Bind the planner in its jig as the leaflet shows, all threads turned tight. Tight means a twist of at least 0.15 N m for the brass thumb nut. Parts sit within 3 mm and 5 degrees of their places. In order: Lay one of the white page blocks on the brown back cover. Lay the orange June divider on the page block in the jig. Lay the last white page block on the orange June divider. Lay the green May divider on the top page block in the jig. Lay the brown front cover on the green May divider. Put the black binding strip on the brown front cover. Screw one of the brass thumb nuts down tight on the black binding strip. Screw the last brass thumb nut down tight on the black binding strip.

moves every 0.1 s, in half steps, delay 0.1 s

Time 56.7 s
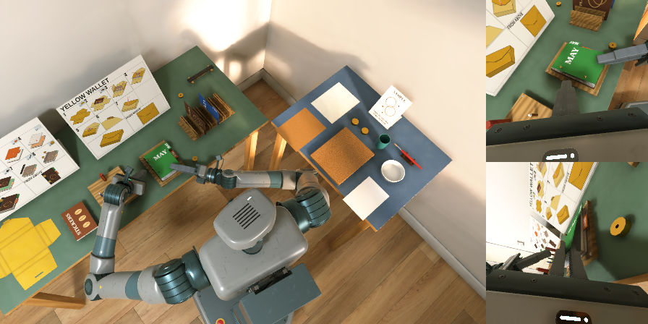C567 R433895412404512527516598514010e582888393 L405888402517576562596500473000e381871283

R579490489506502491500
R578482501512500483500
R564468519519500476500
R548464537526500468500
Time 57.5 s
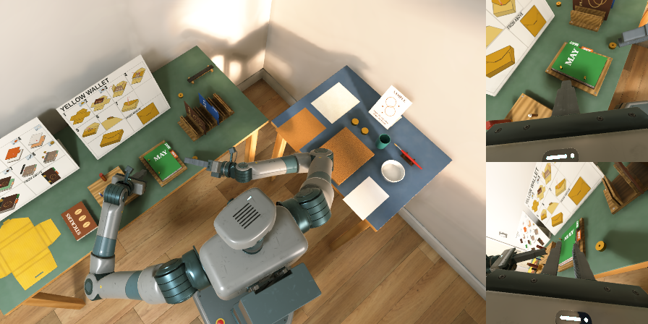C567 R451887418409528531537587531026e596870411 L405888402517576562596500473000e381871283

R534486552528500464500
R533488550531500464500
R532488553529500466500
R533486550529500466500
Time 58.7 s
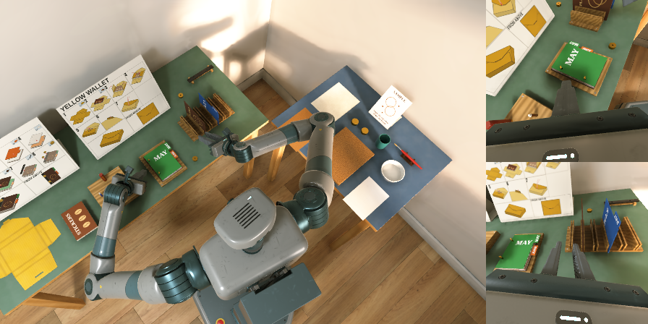C567 R468881444437555555575524562026e591838434 L405888402517576562596500473000e381871283

R526486541522500473500
R516490525514500482500
R510494513507500490500
hold
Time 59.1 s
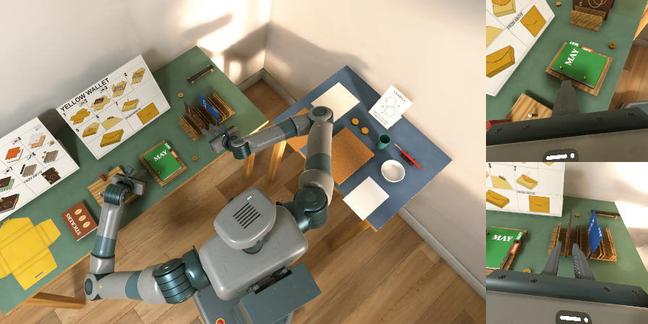C567 R473879452447557562577502564026e589832436 L405888402517576562596500473000e381871283

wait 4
R500498497
hold
hold
hold
R492508509
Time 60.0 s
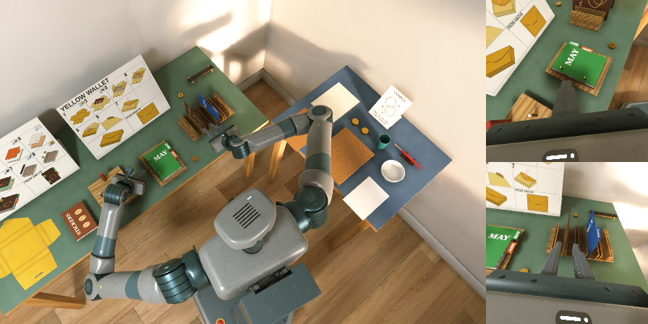C567 R473878452448557563577500564026e588831436 L405888402517576562596500473000e381871283

R482518519
R471528532e475506504
R468532537
R469530536
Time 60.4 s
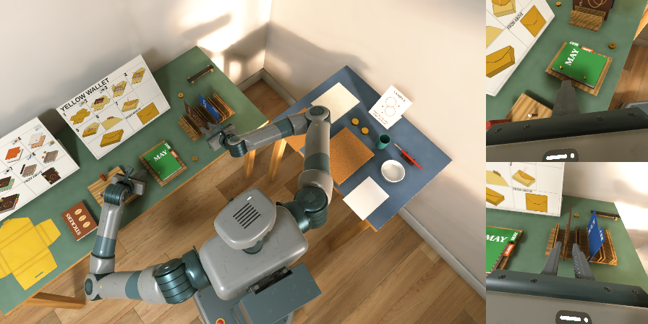C567 R470881455448558563577500564026e586832437 L405888402517576562596500473000e381871283

R473524528
R483514518
R493506508
hold
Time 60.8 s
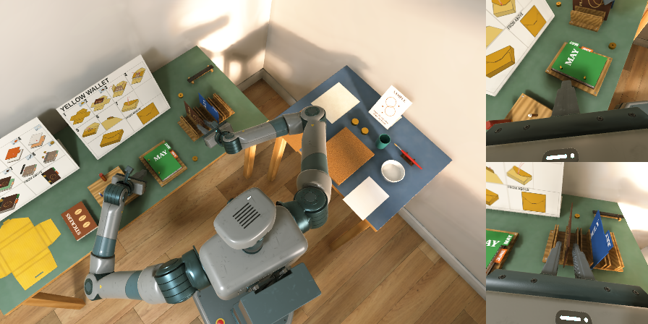C567 R465886461448558563577500564026e582834437 L405888402517576562596500473000e381871283

R502498499501500502474
hold
hold
hold
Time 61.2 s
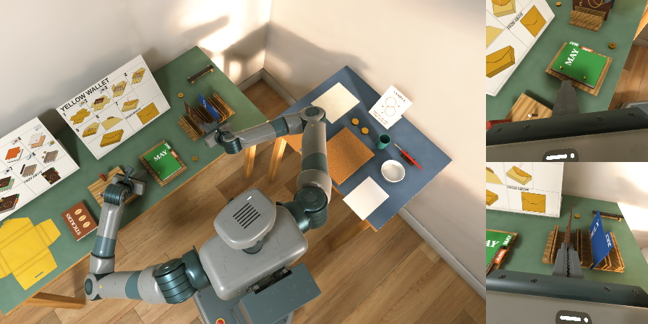C567 R465886461448557563577500564002e582834437 L405888402517576562596500473000e381871283

R502494499
R502470499
R500440497
R496414491496500505500
R490408483491500512500
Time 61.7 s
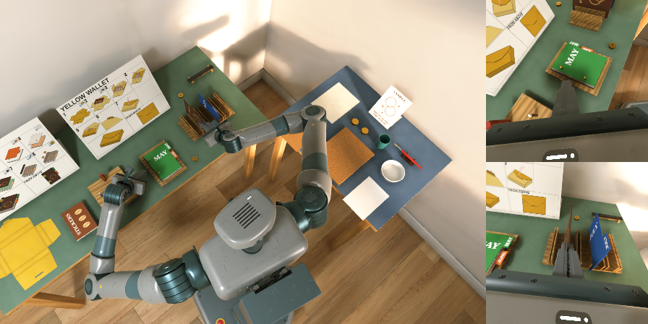C567 R465884461448557563577500564002e582832438 L405888402517576562596500473000e381871283

R479434468481498522500
R473468460474500529500
R469496456471500534500
R467508452470500537500
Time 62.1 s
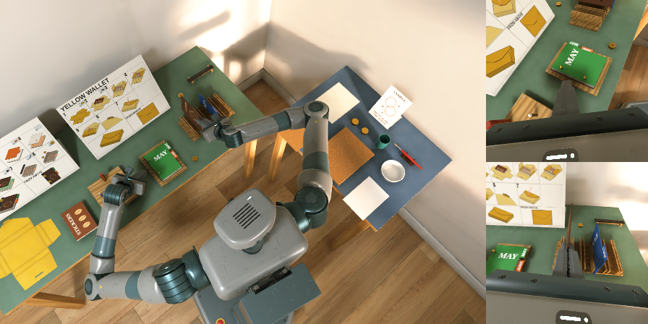C567 R462871457442557558576513563002e583828439 L405888402517576562596500473000e381871283

R467508452470500537500
R467506452470500537500
R467506452470500537500
R467506452470498537500
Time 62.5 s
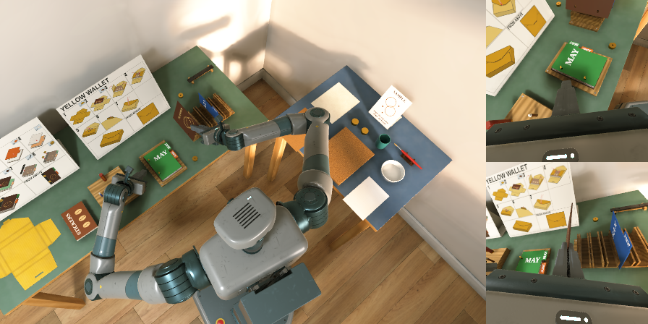C567 R457872450432554550572537559002e586836436 L405888402517576562596500473000e381871283

R467506452470498537500
R469508451470500537500
R467512450470500537500
R468516447470500537500
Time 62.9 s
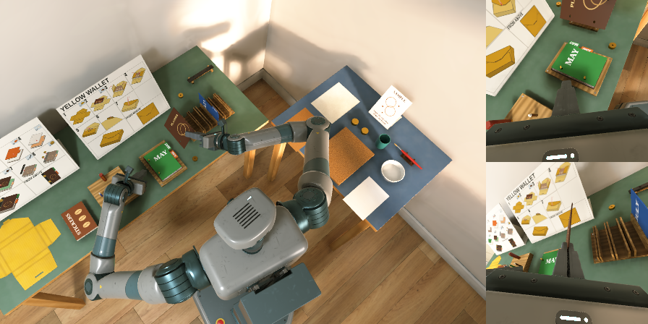C567 R450874441419544539559564549002e588846431 L405888402517576562596500473000e381871283

R467520445470500537500
R465524444470500537500
R466528441470500537500
R465532439470500537500
